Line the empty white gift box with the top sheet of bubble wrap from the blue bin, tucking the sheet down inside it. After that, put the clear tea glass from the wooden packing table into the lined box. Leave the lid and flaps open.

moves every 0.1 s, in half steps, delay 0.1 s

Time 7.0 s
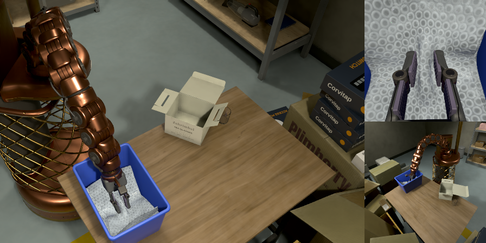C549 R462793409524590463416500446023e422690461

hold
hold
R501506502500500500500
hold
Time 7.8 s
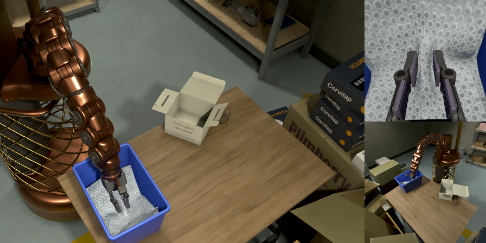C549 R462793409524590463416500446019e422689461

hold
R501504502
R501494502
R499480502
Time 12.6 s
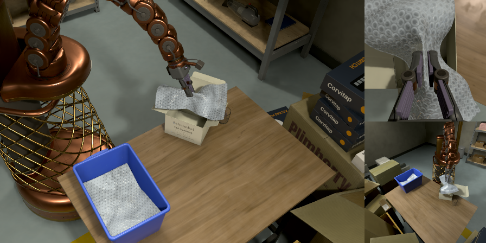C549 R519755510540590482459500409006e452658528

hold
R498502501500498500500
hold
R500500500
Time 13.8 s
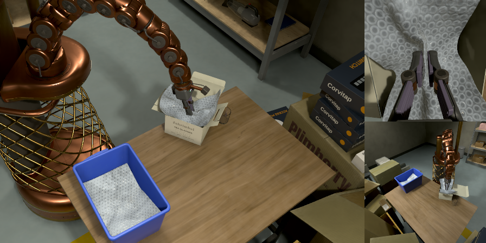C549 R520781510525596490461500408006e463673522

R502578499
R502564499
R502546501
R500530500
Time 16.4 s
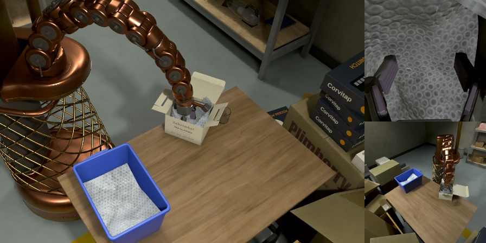C549 R521797509520598491461500408078e472688520

R501402498499500498500
R501394498499500496500
R502386499495500486500
R504388501491498479500
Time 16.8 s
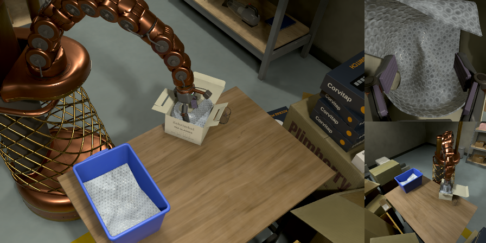C549 R521776509526596489461500408078e463673521

R508388502490498477500
R519394507490496475500
R547412518492490477500
R572438533495482480500
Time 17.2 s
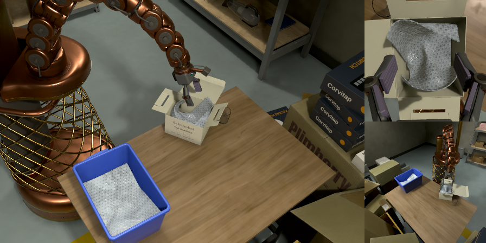C549 R526754511542589484464500407078e454659526

R592462545496478482500
R597476546496478484500
R590490544495480486500
R574492534497484489500
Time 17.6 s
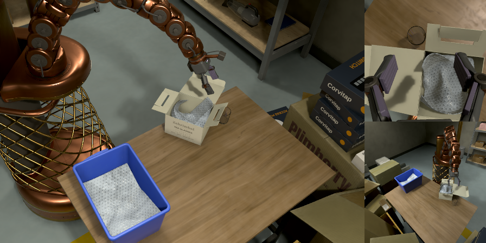C549 R543748519552584488477500403078e459661529

R542496519498490491500
R517498506
hold
hold
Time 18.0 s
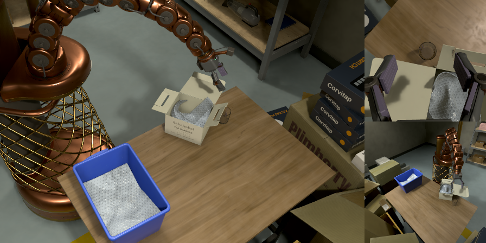C549 R550747522557582490483500401078e463665531

R510516501502514507460
R520530501505528514460
R525540507506536518460
R523534506506536518460
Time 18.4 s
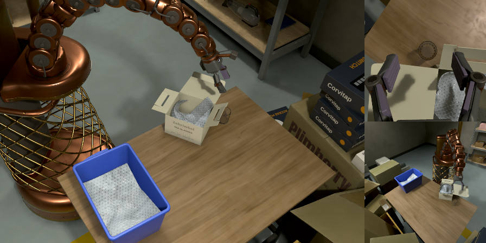C549 R554752523548586484468501405064e471669537

R521536507506536518465
R519536505506536518500
R516536502506536518500
R516536502506534518500
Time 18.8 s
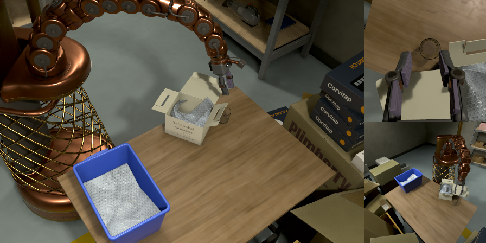C549 R558759524531593479445500417030e483680545

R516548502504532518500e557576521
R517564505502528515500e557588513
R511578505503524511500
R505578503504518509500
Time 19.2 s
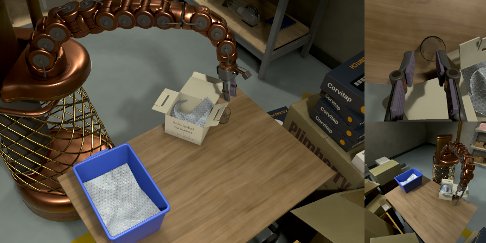C549 R561770524517596477430495429029e492692548

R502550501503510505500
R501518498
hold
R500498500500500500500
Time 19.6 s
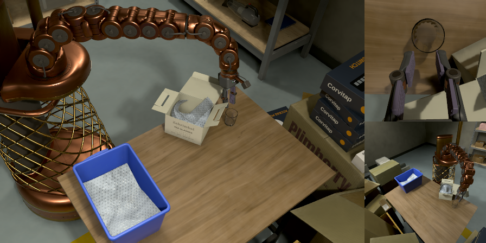C549 R561778524513596477426494433029e496705549

hold
hold
R522500495492508492538
R542500490484518483500
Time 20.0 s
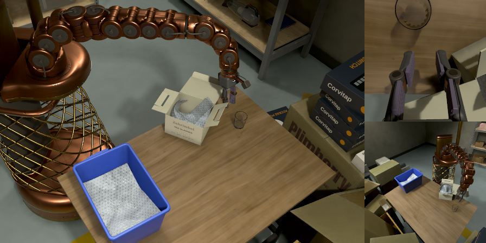C549 R562778524513596477425494434029e496705549

R543502484478522480500
R533506476478522480500
R527506470476522479500
R521510468478520480500e500548531
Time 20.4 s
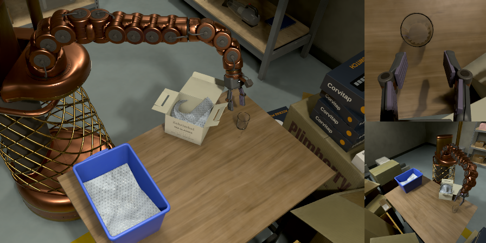C549 R570779520522588458414497449059e499716556

R513524474483514485500e501554527
R506532479488510489500
R503540488493506494500
R500540492495504497500e501526504
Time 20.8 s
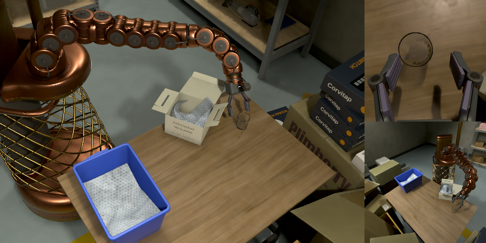C549 R572785515525583449410500456068e499726559

R501528496
hold
hold
hold
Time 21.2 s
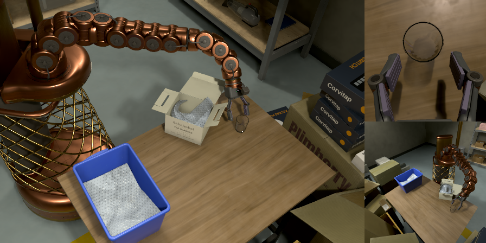C549 R572788515525582448410500456067e499728560

R498502499
R504502493500496500504
R511500482500492500500
R518500472498488499500
R518502470499486498500
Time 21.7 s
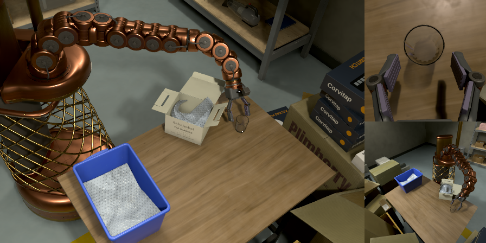C549 R573788513526582449411500454071e499728558

R516502479499488498500
R509498490
hold
hold
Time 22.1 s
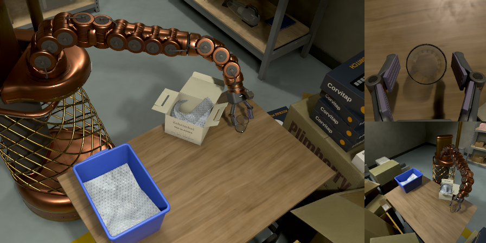C549 R576788509531581450415500448071e499728553

hold
R498500499500500500472
hold
R500500500
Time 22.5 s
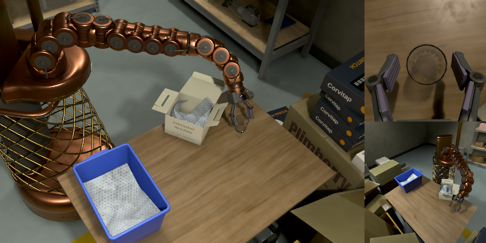C549 R576788509531581450415500448070e499727553

hold
hold
hold
hold
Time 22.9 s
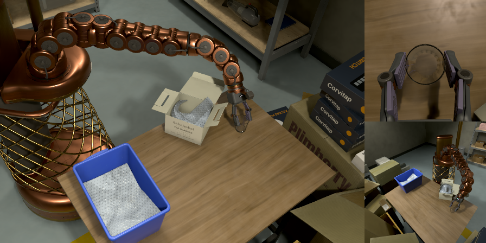C549 R576788509531581450415500448051e499727553

hold
R500500500500500500504
hold
R500498500
R500484500500498500500
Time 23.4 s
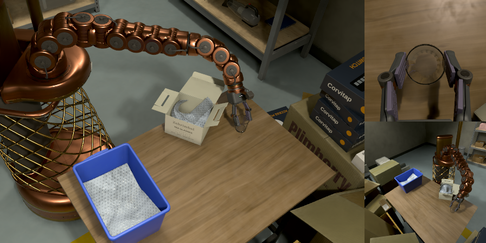C549 R576788509531581450415500448051e499727553

R499464502
R503434505500496500500
R506408510500492500500
R503394511500488500500
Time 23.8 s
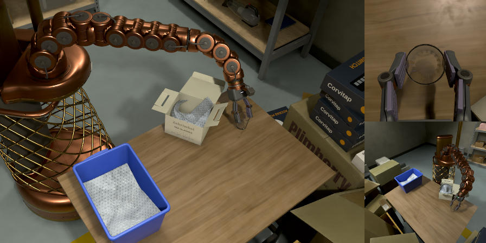C549 R576781510532581450416500446051e499721553

R499394512500486500500e484412500
R493400511502482501500e476412498
R487412511502478501500
R478428505500478500500
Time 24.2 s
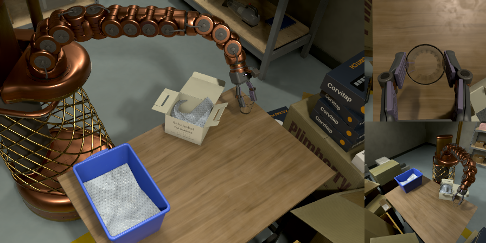C549 R576760512537581454422500437051e495702553

R468448504500480500500
R456466501499482502500
R452472500501482502500
R447478498502484501500
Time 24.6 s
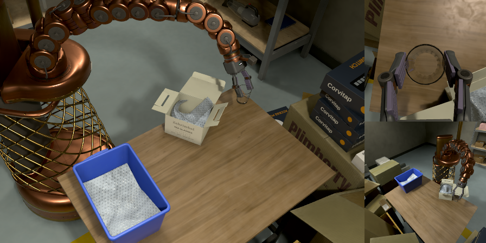C549 R570748513544580460432500427051e485683548

R437488496502484501500
R429496496501484502500
R420500491501484502500
R411500491501484502500e423454453
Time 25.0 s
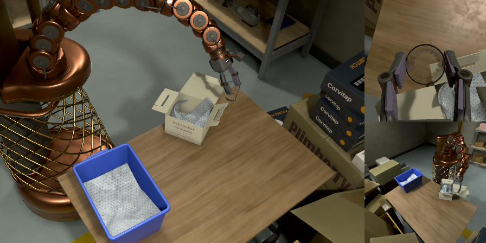C549 R557745513548580465442500419051e473669542

R403502491501482502500e416458449
R396502494501480502500
R395504491501478502500
R401518491501478502500
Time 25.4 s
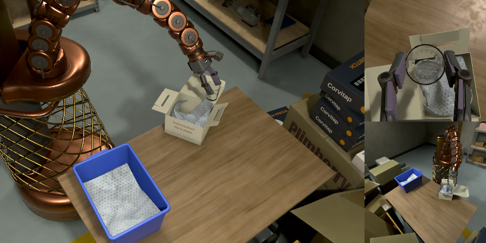C549 R537745511553580471453499412051e456660533

R415536492501480502500
R446556492501486502500
R472560495
R492542498502498501500
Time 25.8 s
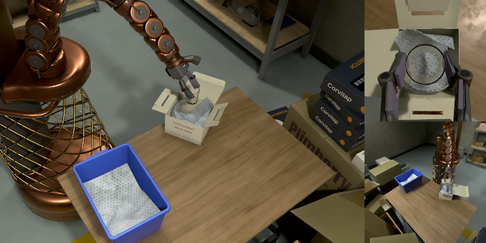C549 R520754510555581479466499406051e446659531

hold
hold
hold
R505528497e532514519
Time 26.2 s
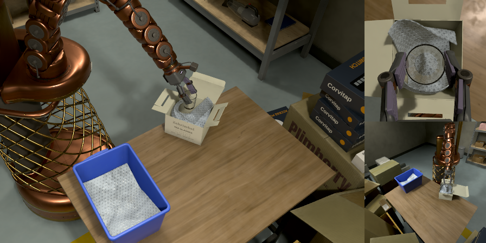C549 R519757510556581480466500406051e447660531

R512556495
R514574493
R512578495
R514576495
